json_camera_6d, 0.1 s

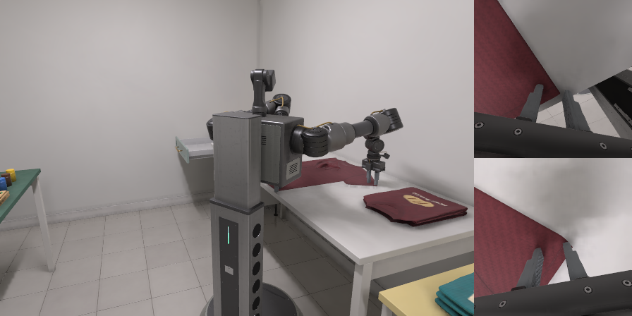R 733 128 1687, 7 95 29, 52 21 -83, 33. L 211 154 1612, 3 95 32, -42 30 -86, 33. Base. Camera 1440, -1 -96 -27
{"right": {"position": [0.733, 0.128, 1.687], "rotation": [0.849, -0.213, 0.484, 0.524, 0.210, -0.825], "gripper": 0.033}, "left": {"position": [0.211, 0.154, 1.612], "rotation": [0.905, 0.111, -0.411, -0.424, 0.298, -0.855], "gripper": 0.033}, "base": [0.000, 0.000, 0.000]}

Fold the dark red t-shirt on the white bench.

{"right": {"position": [0.734, 0.133, 1.689], "rotation": [0.849, -0.214, 0.484, 0.524, 0.211, -0.825], "gripper": 0.033}, "left": {"position": [0.211, 0.160, 1.613], "rotation": [0.905, 0.110, -0.411, -0.424, 0.298, -0.855], "gripper": 0.033}, "base": [0.000, 0.000, 0.000]}
